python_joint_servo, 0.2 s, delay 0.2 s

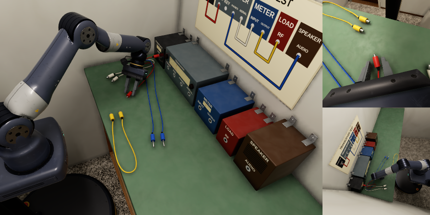R joints -26 63 53 -8 97 167, 506 185 20, -42 -36 -83, -66 75 0, 31. Torso joints 510. Base. Camera 294 -584 730, 31 62 -72, 91 -41 4
arm.servo_j([-0.457, 1.092, 0.926, -0.142, 1.693, 2.906])
arm.gripper.move(0.031)
torso.move(0.510)
base.move(0.000, 0.000, 0.000)

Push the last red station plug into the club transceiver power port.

arm.servo_j([-0.455, 1.092, 0.930, -0.138, 1.685, 2.903])
arm.gripper.move(0.000)
